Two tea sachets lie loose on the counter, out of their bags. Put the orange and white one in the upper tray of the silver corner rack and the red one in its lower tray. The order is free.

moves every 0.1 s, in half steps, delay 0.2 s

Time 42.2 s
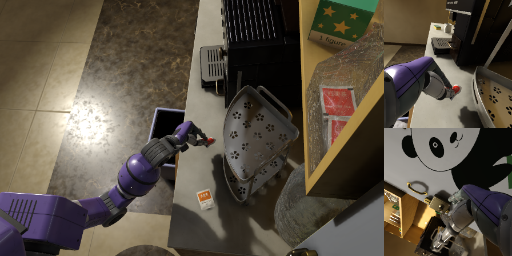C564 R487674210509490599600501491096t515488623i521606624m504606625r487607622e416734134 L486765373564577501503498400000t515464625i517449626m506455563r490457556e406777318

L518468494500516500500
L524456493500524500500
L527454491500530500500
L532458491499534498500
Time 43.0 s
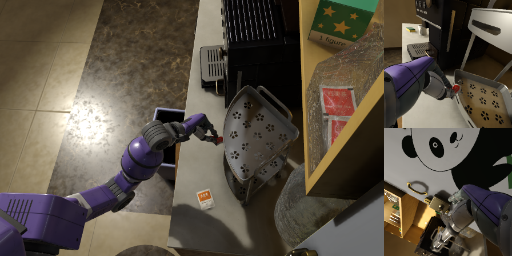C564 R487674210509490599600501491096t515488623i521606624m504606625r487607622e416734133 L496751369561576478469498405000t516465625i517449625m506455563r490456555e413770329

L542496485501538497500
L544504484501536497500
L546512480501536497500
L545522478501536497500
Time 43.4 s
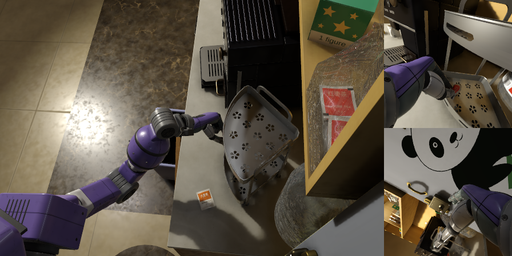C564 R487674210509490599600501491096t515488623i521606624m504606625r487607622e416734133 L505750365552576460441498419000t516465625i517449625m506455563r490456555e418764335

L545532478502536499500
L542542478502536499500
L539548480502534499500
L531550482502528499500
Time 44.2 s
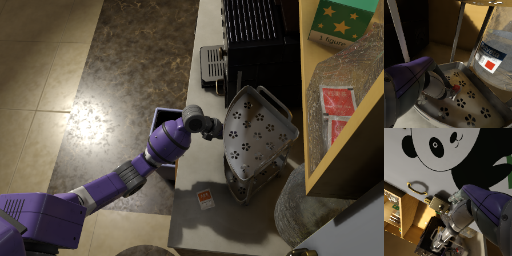C564 R487674210509490599600501491096t515488623i521606624m504606625r487607622e416734133 L520766356530576442411500455000t517465626i517449625m506455563r490456555e426759337

L502504499t499496497i500497499m500500506r500503506
L500502500500500500500t498505499i498486500m500501510r500503510
Lt498507499i499486500m500502506r500502507
Lt498509500i498487500m500501505r500500504
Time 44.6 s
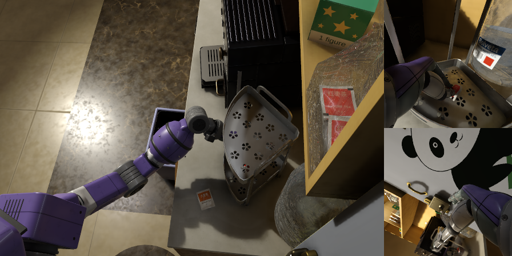C564 R487674210509490599600501491096t515488623i521606624m504606625r487607622e416734133 L521768356528576441410500457000t516464624i516445625m506456569r490460562e426758337

Lt499504500i499496500m500500502
Lt500501500r500500501
hold
hold
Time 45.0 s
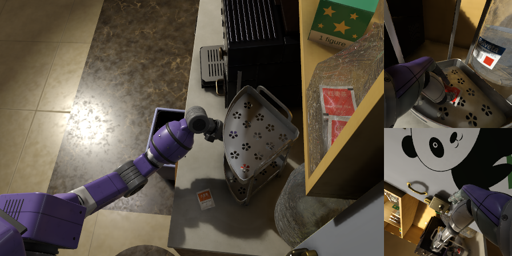C564 R487674210509490599600501491096t515488623i521606624m504606625r487607622e416734133 L521768356528576441410500457012t515472624i515434625m506457574r490460566e426759337

L493484495500498500500t500504500i500496500
L480466489500494500500t500509500i500491500
L465448479501488502500i500492500
L452442470502484503500
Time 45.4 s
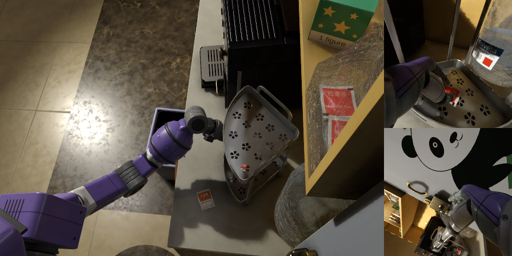C564 R487674210509490599600501491096t515488623i521606624m504606625r487607622e416734134 L519764355530576442411500455017t515475624i515431625m506457574r490460566e425760337

L437448460502480503500
L423462452500476504500
L415488445500472504500
L414516444502470503500
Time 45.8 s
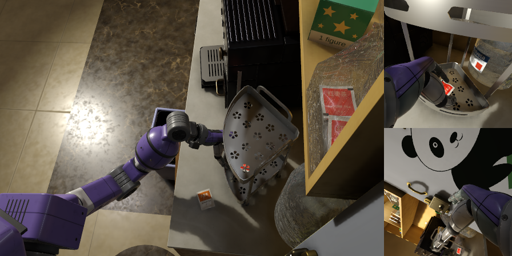C564 R487674210509490599600501491096t515488623i521606624m504606625r487607622e416734134 L508754348536577448418500443024t515480624i515426625m506457574r490460566e419764336

L424544449502470503500
L434560455501470502500
L446564460500476500500
L462556467498484501500e430522444
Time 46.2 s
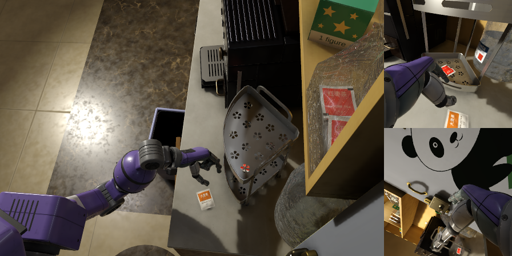C564 R487674210509490599600501491096t515488623i521606624m504606625r487607622e416734134 L491759337546579459434499425024t515480624i515426625m506457574r490460566e404774326

L472548472498492501500e435506476
L482534481e444498500
L489518490500500500500e466496506
Le490498503
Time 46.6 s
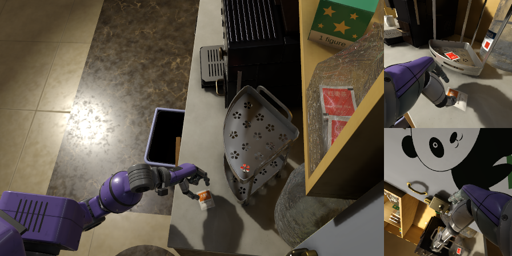C564 R487674210509490599600501491096t515488623i521606624m504606625r487607622e416734134 L483771330550579463442499419024t515480624i515426625m506457574r490460566e388779314

hold
hold
L500502500
L502502496500496500500e499500503
L506502494500492500500e500500504
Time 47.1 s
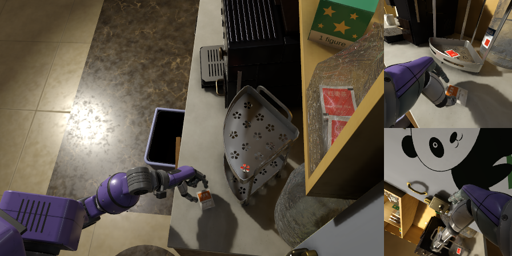C564 R487674210509490599600501491096t515488623i521606624m504606625r487607622e416734134 L482772330550579464442499419024t515480624i515426625m506457574r490460566e384779314

L508502493500492500500e500498504
L507502492500492500500e501498502
L507504492500492500500e504502495
L508504493500492500500e507504492
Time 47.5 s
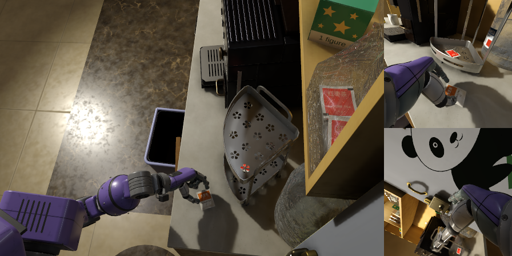C564 R487674210509490599600501491096t515488623i521606624m504606625r487607622e416734134 L483772328552579467447499415024t515480624i515426625m506457574r490460566e384779315

L508504493500492500500e506504494
L507504492500492500500e503500501
L506504494e501498509
L504506495e495496512
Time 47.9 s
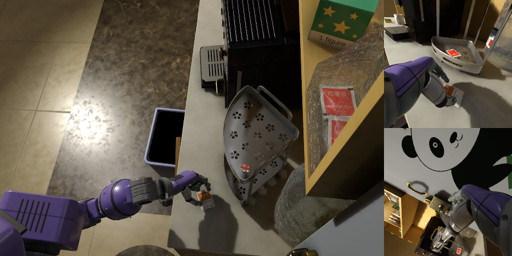C564 R487674210509490599600501491096t515488623i521606624m504606625r487607622e416734134 L485773327554579470452499412024t515480624i515426625m506457574r490460566e385779314

L502510499e493498508
L500510500
L500510500
L500510500
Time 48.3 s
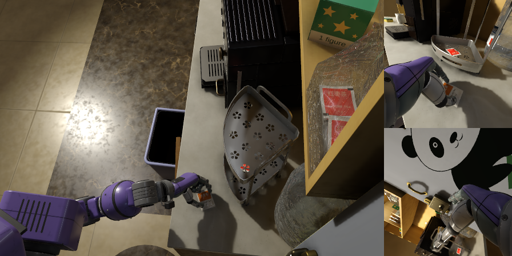C564 R487674210509490599600501491096t515488623i521606624m504606625r487607622e416734133 L486775326554579470452499412024t515480624i515426625m506457574r490460566e384779316

L500512500
L500500500500500500500
Lt499500501
hold
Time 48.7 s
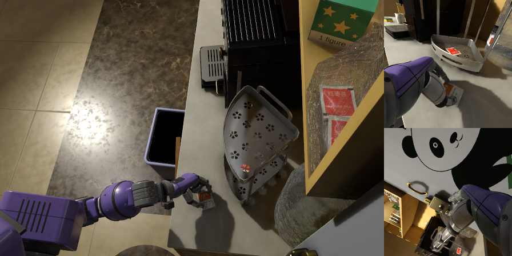C564 R487674210509490599600501491096t515488623i521606624m504606625r487607622e416734134 L485775326554578470452500412024t515480624i515426625m506457574r490460566e383779316

hold
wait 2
Lt500497499i500501500
Lt500494499i500504500
hold
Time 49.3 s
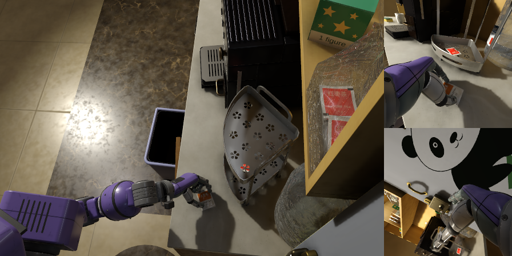C564 R487674210509490599600501491096t515488623i521606624m504606625r487607622e416734134 L486775326554578470452499412024t515480625i515426625m506457574r490460566e384779316

Lt500496500i500504500
Li500504500
Lt500497500i500504500
Li500504500
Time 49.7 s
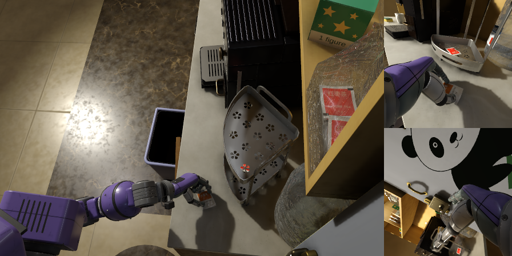C564 R487674210509490599600501491096t515488623i521606624m504606625r487607622e416734134 L486776326554578470452500412017t516475624i515429625m506457574r490460566e384779315

Lt500497500i500504500
Lt499497500i500505500
Lt499497500i500505500
Lt499496500i500505500
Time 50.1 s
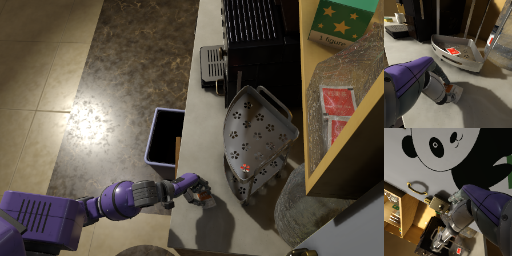C564 R487674210509490599600501491096t515488623i521606624m504606625r487607622e416734134 L486776326554578470452500412012t516472624i515434625m506457574r490460566e384779315

Li500505500
Lt500496500i501505500
Lt500496500i501506500
Lt500496500i501506500
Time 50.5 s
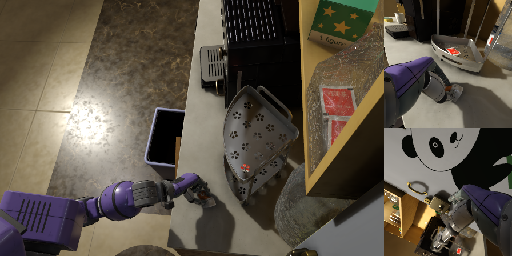C564 R487674210509490599600501491096t515488623i521606624m504606625r487607622e416734134 L486775326554578470452500412006t515469624i515439626m506457574r490460566e384779315

Lt500496500i501506500
Lt500495500i501506499
Lt500495500i501506499
Lt499495500i500505499
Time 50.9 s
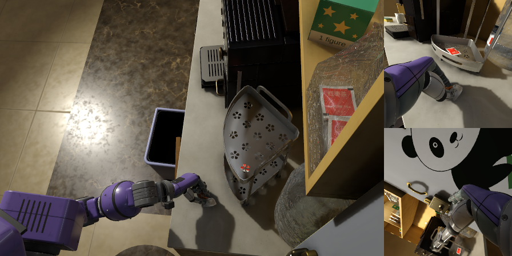C564 R487674210509490599600501491096t515488623i521606624m504606625r487607622e416734134 L486775326554578470452500412000t515465624i517445626m506457574r490460566e384779315

Lt499493499i500506498
Lt500493499i500504499
Lt501488496i502511496m500500499r500500499
Lt502481493i504519493m500500497r500500497
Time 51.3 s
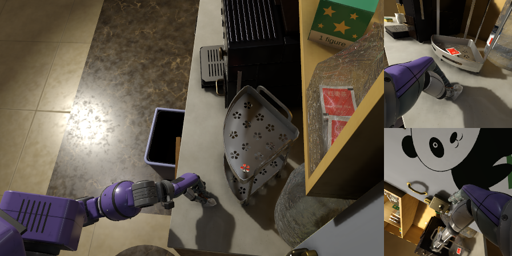C564 R487674210509490599600501491096t515488623i521606624m504606625r487607622e416734134 L486775326554578470452500412000t515463626i516447626m506457574r490460566e384779316

Lt503475489i505526488
Li505525489m500500497r500500497
L502494499m500500497r500500497
L500486500m500500497r500500497
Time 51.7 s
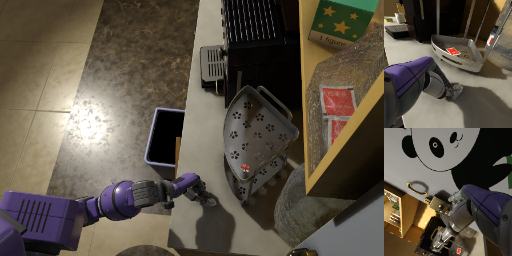C564 R487674210509490599600501491096t515488623i521606624m504606625r487607622e416734134 L486775326554578470452500412000t515463625i516447626m506456571r490460563e384779316

L500476500m500500497r500500497
L500466500m500500497r500500497
L500460500m500500497
L500458500m500500497r500499498
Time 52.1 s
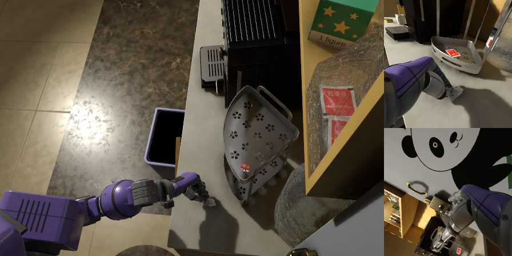C564 R487674210509490599600501491096t515488623i521606624m504606625r487607622e416734134 L486772326554578470452500412000t515463625i516447626m506456568r490460560e387779317

L500472500m500500497
L500490500m500499498r500499499
Lr500499499
Lm500499499
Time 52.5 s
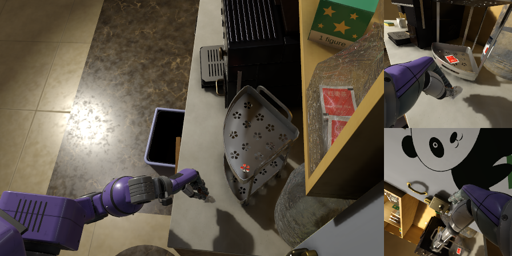C564 R487674210509490599600501491096t515488623i521606624m504606625r487607622e416734134 L486765326554578470452500412000t514463625i516447626m506456564r490459557e391778319

Lr499499499
Lr499499499
hold
hold
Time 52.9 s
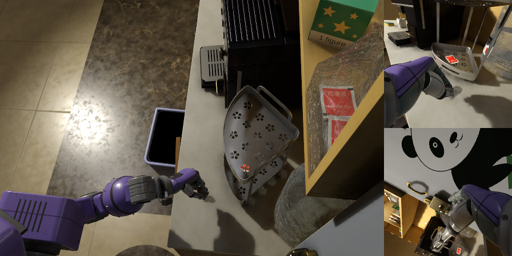C564 R487674210509490599600501491096t515488623i521606624m504606625r487607622e416734134 L486765326554578470452500412000t514463625i516447626m506455563r490458556e391778319

Lr500499500
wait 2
L504482507498516501500
L507462512499530503500t503475490
L506442518501530502500
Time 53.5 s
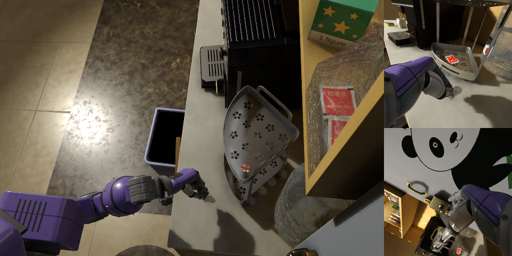C564 R487674210509490599600501491096t515488623i521606624m504606625r487607622e416734134 L486764326554578469451499413000t514463625i516447626m506455563r489457556e391778319

L505428520503522501500
L503414521503518501500
L501412522502518499500e553448566
L499410522502518499500e533428585
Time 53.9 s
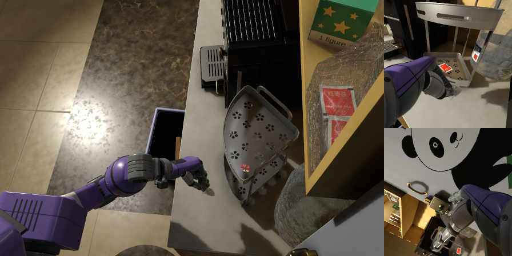C564 R487674210509490599600501491096t515488623i521606624m504606625r487607622e416734133 L487748330545579459433500425000t515463625i516447626m506455563r489456556e403770334

L498404520503516501500e526414589
L498402520501516502500e533416569
L501406518501516502500
L507404519503516501500
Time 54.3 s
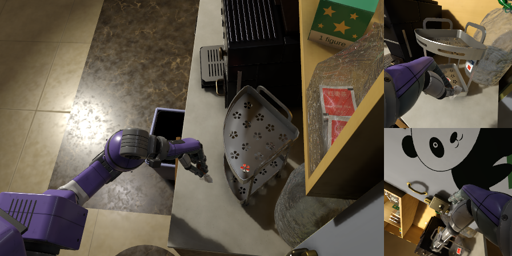C564 R487674210509490599600501491096t515488623i521606624m504606625r487607622e416734133 L486730334540580456425501433000t515463625i516447626m506455563r489456556e408757348

L516410519502514499500
L530414520500514500500
L544428520500514500500
L562444526500512500500
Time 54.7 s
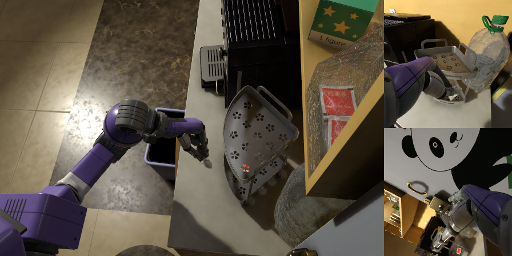C564 R487674210509490599600501491096t515488623i521606624m504606625r487607622e416734134 L490707339533581452417501444000t515463625i516447626m506455563r489456556e417733361

L574466531500512500500
L581494536499510498500e530464496
L581518536499508498500e541494483
L576538534499506498500
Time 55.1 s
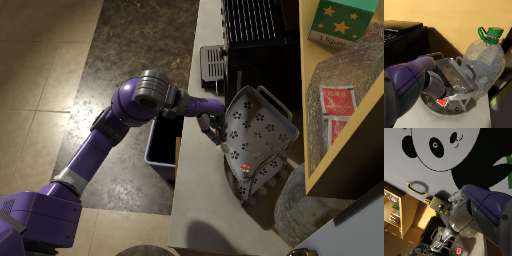C564 R487674210509490599600501491096t515488623i521606624m504606625r487607622e416734134 L504699345528582449412500452000t515463625i516447626m506455563r489456556e422718364

L563550533501506497500
L547556528
L534552522500502500500
L523544516500502500500
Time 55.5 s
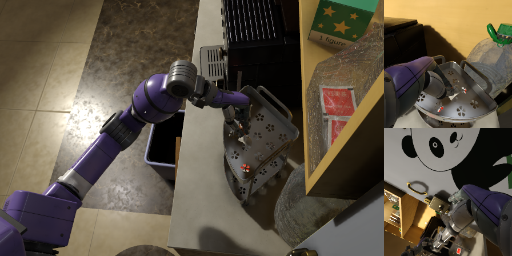C564 R487674210509490599600501491096t515488623i521606624m504606625r487607622e416734134 L517708353525581447410500456000t515463625i516447626m506455563r489456556e428720360

L514532513
L506518506t501483493i503517493m500501503r500501502
Lt500497497i500501498m500501506r501503506
Lt500507499i499488500m500501510r500501507
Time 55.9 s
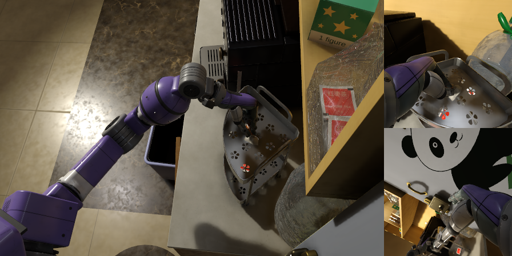C564 R487674210509490599600501491096t515488623i521606624m504606625r487607622e416734134 L521715356525581447410499457000t515463625i516447626m506455563r489456556e429722359

L502500499t500509500i499488499m500500509r501502507
Lt499510501i499488500r500501505
Lt499504501i499496500m500500502
Lt500501500
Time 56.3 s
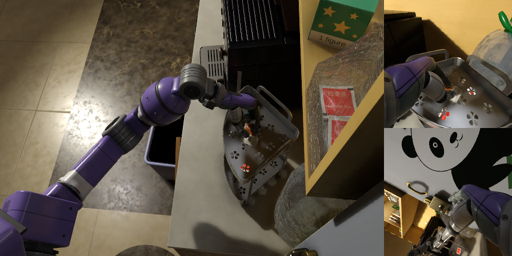C564 R487674210509490599600501491096t515488623i521606624m504606625r487607622e416734134 L521715356525581447410500457010t515470624i515436625m506456574r490460565e429723359

Li500501500
hold
hold
hold
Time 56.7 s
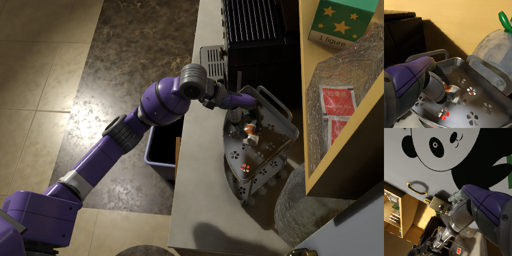C564 R487674210509490599600501491096t515488623i521606624m504606625r487607622e416734134 L521715356525581447410500457011t515471624i515435625m506456574r490460566e429723359

L493482500500502500500t500503500i500497500
L484462500t500509500i500491500
L469450502
L452444505497500499500
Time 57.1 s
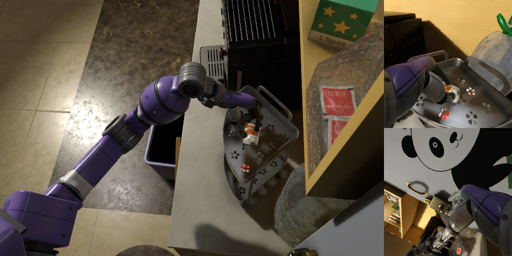C564 R487674210509490599600501491096t515488623i521606624m504606625r487607622e416734134 L520713356525581447409500458013t515473624i515434625m506456574r490460566e429722359

L432448507
L419458508
L414472508
L416482507
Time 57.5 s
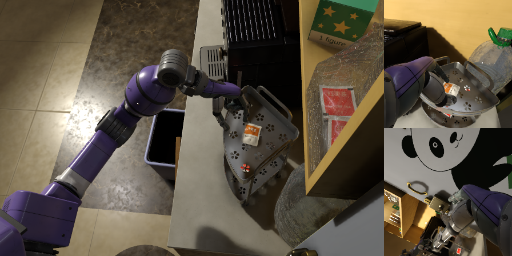C564 R487674210509490599600501491096t515488623i521606624m504606625r487607622e416734134 L505700357525580446410500457024t515480624i515426625m506456574r490460566e421717364

L427492506501502502500
L438498504
L453502502501500502500e480516502
L464502502e476504507
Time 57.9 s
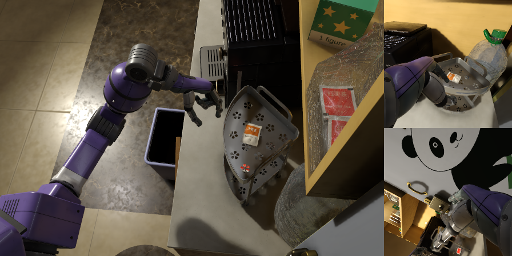C564 R487674210509490599600501491096t515488623i521606624m504606625r487607622e416734134 L489698358526581447410500457024t515480624i515426625m506456574r490460566e415722365

L480502502
hold
L500500500
hold
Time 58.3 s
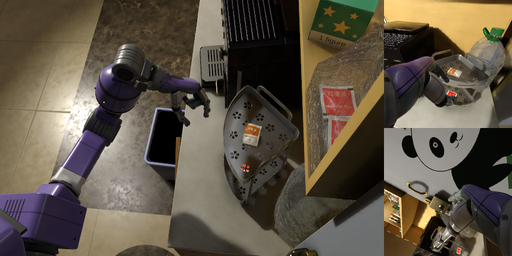C564 R487674210509490599600501491096t515488623i521606624m504606625r487607622e416734134 L484698359525581447410500457024t515480624i515426625m506456574r490460566e412723366

hold
hold
hold
hold
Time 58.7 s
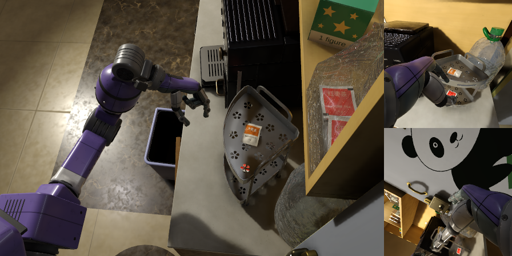C564 R487674210509490599600501491096t515488623i521606624m504606625r487607622e416734134 L484698358525581447410500457024t515480624i515426625m506456574r490460566e412723366

hold
hold
hold
hold
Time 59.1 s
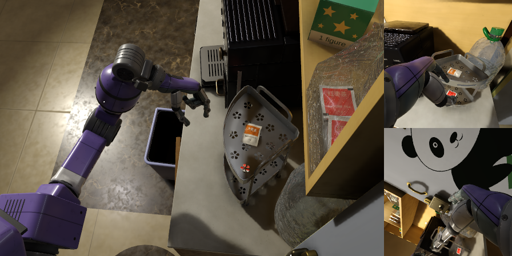C564 R487674210509490599600501491096t515488623i521606624m504606625r487607622e416734134 L484698358525581447410500457024t515480624i515426625m506456574r490460566e412723366

done
